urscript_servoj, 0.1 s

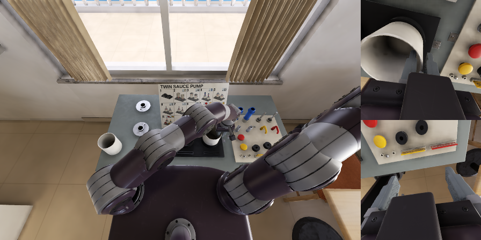R joints 58 23 31 89 0 37 -57, 274 -529 212, 0 0 -100, -1 -100 0, 94. L joints -52 72 6 53 0 49 52, 390 -238 90, -1 1 -100, 0 -100 -1, 20. Torso joints 807. Base. Head 0 58. Camera 10 -4 860, 53 0 -85, 0 -100 0
servoj([1.0071, 0.4050, 0.5352, 1.5619, -0.0031, 0.6419, -0.9996]) # right
rq_move(0) # right
servoj([-0.9116, 1.2640, 0.1102, 0.9190, 0.0004, 0.8571, 0.9149]) # left
rq_move(202) # left
set_torso([0.807])
set_base([0.000, 0.000, 0.0000])
set_head([0.0012, 1.0138])

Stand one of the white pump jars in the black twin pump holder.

servoj([-0.9119, 1.2655, 0.1094, 0.9174, 0.0007, 0.8578, 0.9149]) # left
rq_move(188) # left
